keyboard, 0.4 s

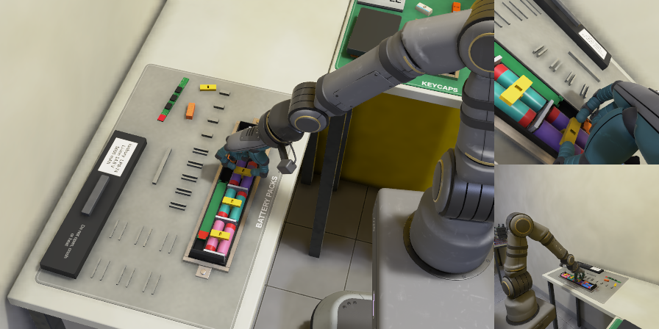R 7 1030 769, 0 100 -5, -94 2 35, 17, tips 14 18 90, 15 58 91, 5 38 53. Base. Camera 1049, 1 80 61, 100 -1 0

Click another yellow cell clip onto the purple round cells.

> a5 r19 w11 q1 z8 thumb -1 -7 0 index -1 7 0 middle 0 -1 2
